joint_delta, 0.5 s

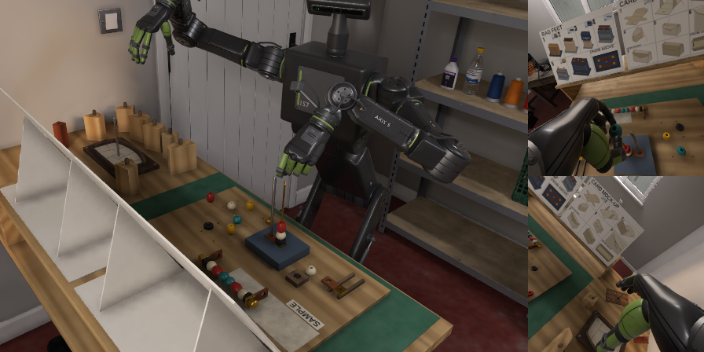R joints 122 71 -75 103 -89 101 -148, 417 -364 402, 0 0 -100, 100 0 0, 96, tips 15 -12 123, 21 106 124, 4 106 125, -13 107 122, -28 104 102. L joints 77 50 -55 118 63 -88 76, 494 156 242, 6 -33 -94, -99 -16 -1, 9, tips 17 -29 106, 18 -63 108, 7 -44 63, -10 -42 56, -22 -42 51. Torso joints 425. Base. Camera 1345 712 817, -70 -51 -50, -61 79 5

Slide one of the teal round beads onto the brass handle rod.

L490510500491495515486491t500497498i501507497m500500500r500500500l501501501 B500500500
